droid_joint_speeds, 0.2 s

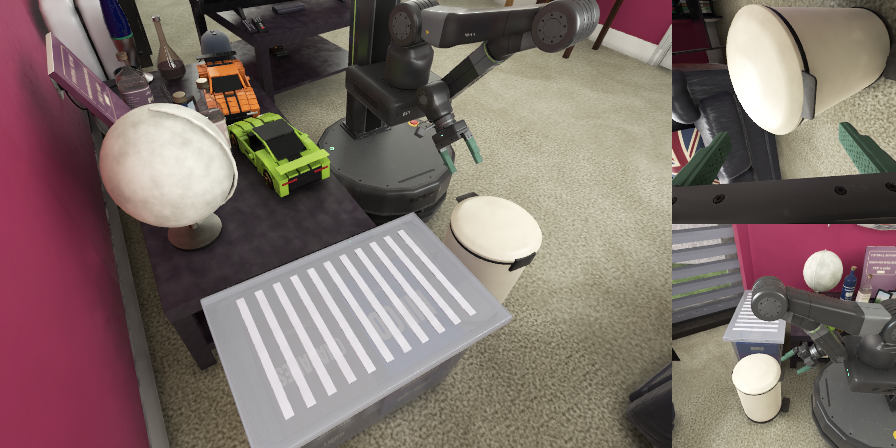R joints -9 81 135 0 -87 96, 403 -13 445, 76 11 -64, -64 1 -77, 110. Torso joints 153. Camera 998 -785 1137, -59 34 -73, 48 88 2

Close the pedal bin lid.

done
